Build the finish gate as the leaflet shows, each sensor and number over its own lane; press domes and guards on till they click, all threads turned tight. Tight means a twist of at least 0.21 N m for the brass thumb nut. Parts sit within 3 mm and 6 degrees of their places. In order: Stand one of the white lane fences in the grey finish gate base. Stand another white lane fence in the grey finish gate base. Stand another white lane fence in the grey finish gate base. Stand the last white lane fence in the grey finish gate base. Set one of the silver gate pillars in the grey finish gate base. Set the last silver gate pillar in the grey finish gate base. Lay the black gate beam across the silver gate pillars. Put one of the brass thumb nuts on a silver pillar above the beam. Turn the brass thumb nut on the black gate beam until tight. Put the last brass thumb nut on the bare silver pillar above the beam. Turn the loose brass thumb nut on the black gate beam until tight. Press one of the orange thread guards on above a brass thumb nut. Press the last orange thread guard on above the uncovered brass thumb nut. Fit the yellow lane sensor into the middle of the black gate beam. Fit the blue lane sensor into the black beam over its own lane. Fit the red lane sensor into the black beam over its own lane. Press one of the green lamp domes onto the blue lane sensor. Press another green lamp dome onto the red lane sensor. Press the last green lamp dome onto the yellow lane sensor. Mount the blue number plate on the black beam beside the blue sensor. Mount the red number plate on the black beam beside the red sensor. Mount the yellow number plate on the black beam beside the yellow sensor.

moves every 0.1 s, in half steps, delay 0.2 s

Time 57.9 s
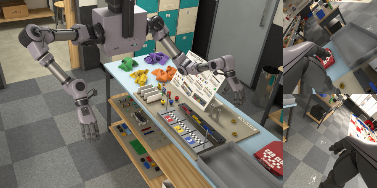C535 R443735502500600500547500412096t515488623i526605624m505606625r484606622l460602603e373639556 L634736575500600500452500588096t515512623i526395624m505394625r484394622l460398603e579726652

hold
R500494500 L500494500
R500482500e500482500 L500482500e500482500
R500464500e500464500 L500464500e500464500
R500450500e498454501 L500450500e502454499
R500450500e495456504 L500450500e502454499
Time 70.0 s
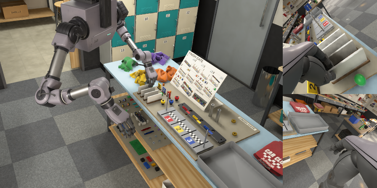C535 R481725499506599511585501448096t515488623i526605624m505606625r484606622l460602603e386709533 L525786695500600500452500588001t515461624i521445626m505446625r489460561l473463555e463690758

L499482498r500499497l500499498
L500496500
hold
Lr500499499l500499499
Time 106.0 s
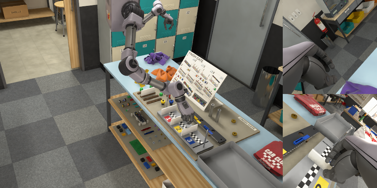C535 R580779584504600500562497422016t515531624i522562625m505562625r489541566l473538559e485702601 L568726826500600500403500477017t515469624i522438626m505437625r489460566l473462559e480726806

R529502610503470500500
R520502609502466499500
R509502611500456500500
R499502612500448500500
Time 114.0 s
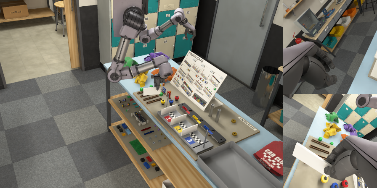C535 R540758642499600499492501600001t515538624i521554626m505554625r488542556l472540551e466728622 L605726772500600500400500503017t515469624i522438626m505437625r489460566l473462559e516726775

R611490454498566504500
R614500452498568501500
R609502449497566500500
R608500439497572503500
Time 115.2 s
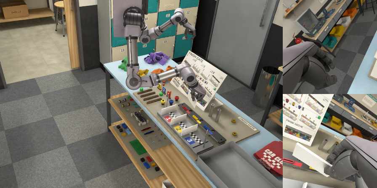C535 R593756598490599507599509510001t515538624i521554626m505554625r488542556l472540551e495722596 L605726772500600500400500503017t515469624i522438626m505437625r489460566l473462559e516726775

R502500377501576502500
R491500376501574502500
R481502377501568502500
R476502381501564502500
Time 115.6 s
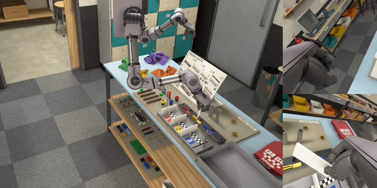C535 R595756569494599514586512451001t515538624i521554626m505554625r488542556l472540551e495715585 L605726772500600500400500503017t515469624i522438626m505437625r489460566l473462559e516726775

R474506380501566502500
R477528393501558502500
R481556411500548500500
R488584447500530500500
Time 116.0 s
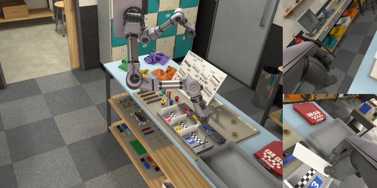C535 R590760546500598518556515419001t515538624i521554626m505554625r488542556l472540551e495708578 L605726772500600500400500503017t515469624i522438626m505437625r489460566l473462559e516726775

R495598478
R497598497498504501500
R498580501
R501546502
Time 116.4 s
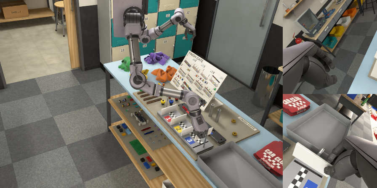C535 R589777541501598519548516414001t515538624i521554626m505554625r488542556l472540551e501714585 L605726772500600500400500503017t515469624i522438626m505437625r489460566l473462559e516726775

R500516500
hold
hold
hold
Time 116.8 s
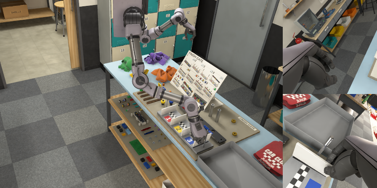C535 R589783541501598518548515414001t515538624i521554626m505554625r488542556l472540551e503716588 L605726772500600500400500503017t515469624i522438626m505437625r489460566l473462559e516726775

hold
R501500502
hold
R501500502
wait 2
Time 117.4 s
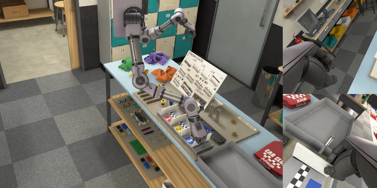C535 R589783541501598518548515414001t515538624i521554626m505554625r488542556l472540551e503716589 L605726772500600500400500503017t515469624i522438626m505437625r489460566l473462559e516726775

R500508500500498497500
R500514500
R498514501499498498500
R502508499
R502506496
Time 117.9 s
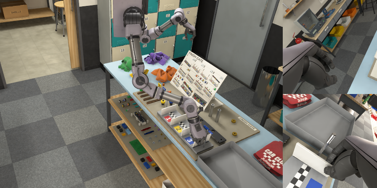C535 R589786541502598517550514414001t515538624i521554626m505554625r488542556l472540551e503717590 L605726772500600500400500503017t515469624i522438626m505437625r489460566l473462559e516726775

R503502492
R500502497497500497500
R497502503493500495500t503517494i499489496m500494498r500501500l500501500
R494504508486502496500
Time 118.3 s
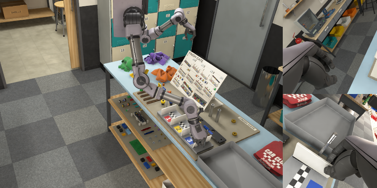C535 R590786540503599517550513414001t515538624i521554626m505554625r488542556l472540551e504717590 L605726772500600500400500503017t515469624i522438626m505437625r489460566l473462559e516726775

R495504510482502497500
R498506513482500500500
R500506513483500502500
R502504509490500501500
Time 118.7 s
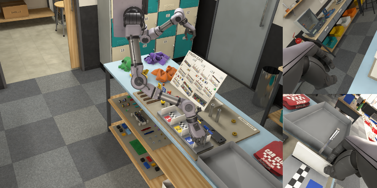C535 R589787542504600503549501413001t515538624i521554626m505554626r488543556l472540551e501720594 L605726772500600500400500503017t515469624i522438626m505437625r489460566l473462559e516726775

hold
hold
hold
R500506500
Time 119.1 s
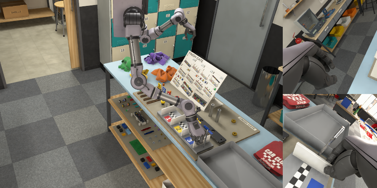C535 R589788542504600501549498413001t515538624i521554626m505554626r488543556l472540551e501721596 L605726772500600500400500503017t515469624i522438626m505437625r489460566l473462559e516726775

R500512500
hold
R498504501
hold
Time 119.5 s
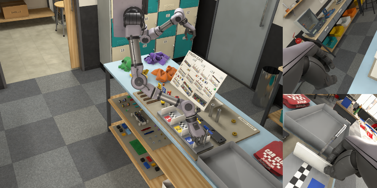C535 R589789542504600500549498413001t515538624i521554626m505554626r488543556l472540551e502721596 L605726772500600500400500503017t515469624i522438626m505437625r489460566l473462559e516726775

hold
Rt501508497i500494498m500497498
Rt501500500i500499500m500499500
Rt500499500i500501500m500501500
R498504501
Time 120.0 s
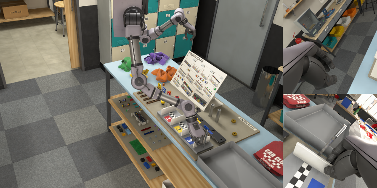C535 R589789542505600500549498413002t515537624i521554626m505554625r488543556l472540551e502721596 L605726772500600500400500503017t515469624i522438626m505437625r489460566l473462559e516726775

Rt500500499i500501500m500501500
Rt500499500i500502500m500502500
R500500500498500501500t500495500i501506500m500506500
Rt500493500i501508499m500507500r500498504l500498504
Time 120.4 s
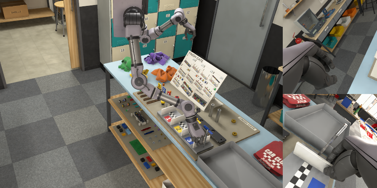C535 R589789542504600501549498413005t515536624i521556626m505556626r488543556l472540551e502721596 L605726772500600500400500503017t515469624i522438626m505437625r489460566l473462559e516726775

Rt500495500i501505499r500499505l501497505
Rt500499500m500502500r500499505l501498506
R500490500r500499505l500499504
R500470500r500499505l500500503
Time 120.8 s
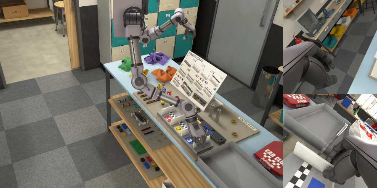C535 R589789542504600500549498413018t515530624i522563625m505563626r488542560l473538556e502721597 L605726772500600500400500503017t515469624i522438626m505437625r489460566l473462559e516726775

R499454498r500499504l500500502
R500452500r500499502
R500466500
R500484500
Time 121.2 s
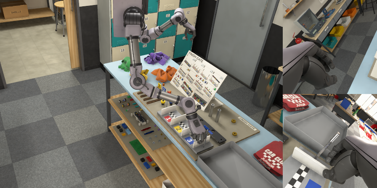C535 R589781542504600500549498413017t515531624i522563625m505563626r489540566l473538559e499720593 L605726772500600500400500503017t515469624i522438626m505437625r489460566l473462559e516726775

hold
R500500500
hold
R500482500t500496500i500504500m500504499
R500450500t500493500i501507500m500507499
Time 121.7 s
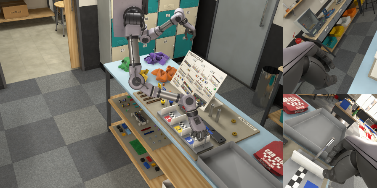C535 R589779542504600500549498413017t515531624i522563625m505563626r489540566l473538559e498719592 L605726772500600500400500503017t515469624i522438626m505437625r489460566l473462559e516726775

R501422504t500490500i501510500m500510500
R502408514500496500500t500492500i501508500m500508500
R501418541501490502500
R498452578501482502500m500502500
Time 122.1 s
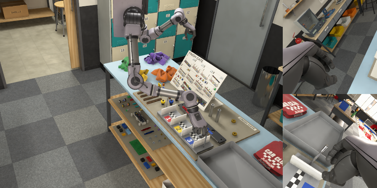C535 R589767543504600500549498413033t515523624i523571625m505571625r489540566l473538559e494715586 L605726772500600500400500503017t515469624i522438626m505437625r489460566l473462559e516726775

R500488608501478502500t500499500
R503508616501474502500
R513516616501472502500
R520520612501472502500
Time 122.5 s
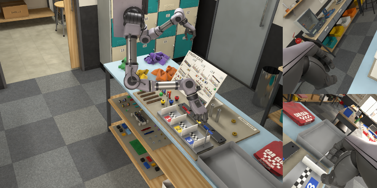C535 R589759561504600500561498421039t515520624i523574625m505574625r489540566l473538559e490720593 L605726772500600500400500503017t515469624i522438626m505437625r489460566l473462559e516726775

R531518613501472502500
R542518607500472503500
R553518602500472503500
R562518597500472500500
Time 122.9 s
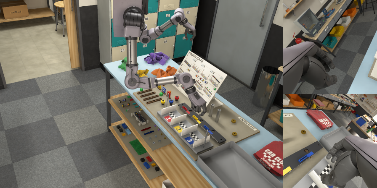C535 R595763588502600501578499437040t515520624i523574625m505574625r489540566l473538559e495730615 L605726772500600500400500503017t515469624i522438626m505437625r489460566l473462559e516726775

R571516589500472500500
R579516583500472500500
R588516578500472500500
R590516571500474500500
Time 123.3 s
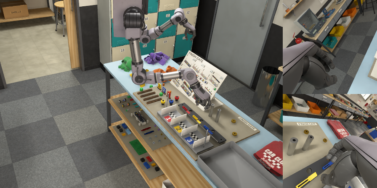C535 R610767608501600500589500455040t515520624i523574625m505574625r489540566l473538559e509731633 L605726772500600500400500503017t515469624i522438626m505437625r489460566l473462559e516726775

R582518561500478500500
R563524546500484500500
R535524525500490500500
R513512510
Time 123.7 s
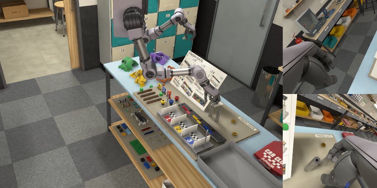C535 R625770620500600500595500469040t515520624i523574625m505574625r489540566l473538559e524726642 L605726772500600500400500503017t515469624i522438626m505437625r489460566l473462559e516726775

hold
R499502498
hold
R499514498
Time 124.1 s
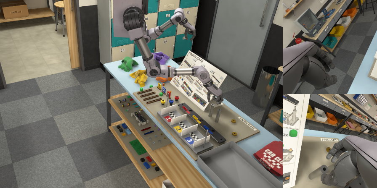C535 R628772622500600500596500472040t515520624i523574625m505574625r489540566l473538559e525725642 L605726772500600500400500503017t515469624i522438626m505437625r489460566l473462559e516726775

R500538500
R500556500
R502560499
R502548499
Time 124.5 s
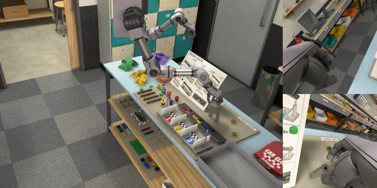C535 R628779622500600500596500471040t515520624i523574625m505574625r489540566l473538559e525725642 L605726772500600500400500503017t515469624i522438626m505437625r489460566l473462559e516726775

R500522500
R500504500
hold
hold
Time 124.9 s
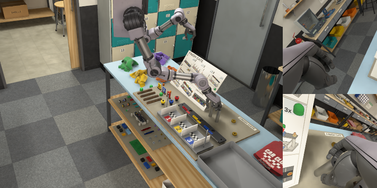C535 R629786622500600500596500471040t515520624i523574625m505574625r489540566l473538559e526725641 L605726772500600500400500503017t515469624i522438626m505437625r489460566l473462559e516726775

Rt500503500i500497500m500497500
Rt500507500i499494500m500493500
Rt500510500i499491500m500490500
Rt500511500i499490500m500489500
Rt500502500i500499500m500499500
Rt501512497i500495499m500495498r500500498l500500498
